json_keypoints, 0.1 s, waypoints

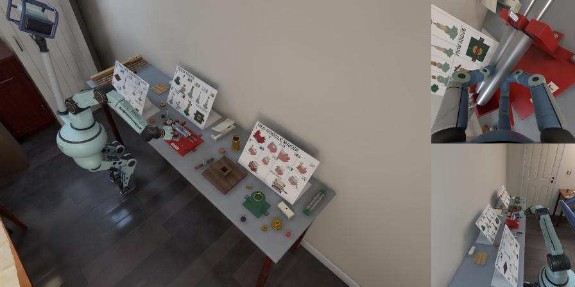R 323 -625 102, 81 -2 -58, -58 0 -81, 15, tips 0 -25 147, 7 8 142, -7 8 142. Base. Camera -334 -1669 1396, 44 48 -76, 72 -70 -2
{"arm": {"points": [224.9, -622.2, 171.3, 332.7, -624.9, 115.9, 312.4, -624.9, 87.4], "thumb": [0.0, -25.4, 146.9], "index": [6.7, 8.0, 142.3], "middle": [-7.0, 7.9, 142.0]}, "base": [0.0, 0.0, 0.000]}

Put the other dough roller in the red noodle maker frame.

{"arm": {"points": [224.2, -622.1, 165.5, 327.7, -624.9, 104.0, 316.1, -624.9, 87.7], "thumb": [0.0, 2.6, 132.0], "index": [4.6, -9.9, 136.2], "middle": [-5.0, -9.1, 136.0]}, "base": [-0.1, 0.4, 0.000]}
